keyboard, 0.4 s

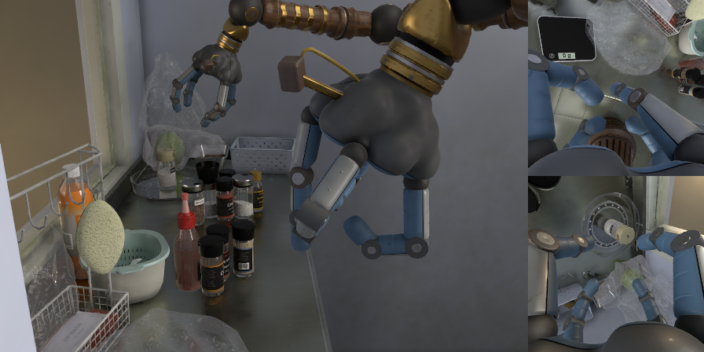R -175 230 1241, -46 88 8, -49 -33 80, 90, tips 0 -55 179, 55 0 178, 0 55 179, -55 0 178. L 44 213 447, -47 88 6, -82 -45 35, 15, tips 0 0 179, 34 0 132, 0 -34 132, -34 0 132. Camera 463, 0 31 95, 100 0 0

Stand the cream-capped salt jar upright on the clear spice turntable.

esc
